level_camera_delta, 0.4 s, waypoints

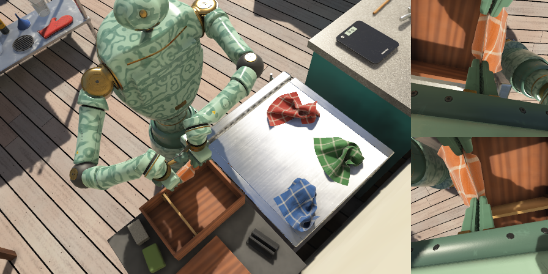R -211 1029 403, 17 97 14, 63 0 -78, 3. L -146 1029 461, -17 98 -13, -63 0 77, 3. Base. Camera 1177, -9 87 48, 99 10 0

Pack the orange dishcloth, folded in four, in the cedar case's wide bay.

R549575444500500500499 L548577442500500500497 B500500500
